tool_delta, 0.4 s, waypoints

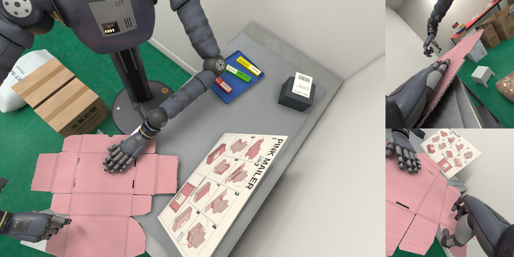R -394 733 -66, 26 97 -4, 95 -26 -14, 32, tips 16 15 112, 16 79 110, 6 44 74, -10 40 66, -21 39 59. L -216 798 172, -27 93 -26, 67 37 64, 29, tips 56 -104 74, 27 -143 97, 5 -153 102, -18 -145 98, -40 -123 85. Camera 1617, 6 94 34, 100 -7 0

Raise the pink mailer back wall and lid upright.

R499497505500498506486t500508495i501492497m500500499r500501500l500500500 L499511525500500500499t500500500i499500500m500500500r500500500l500500500
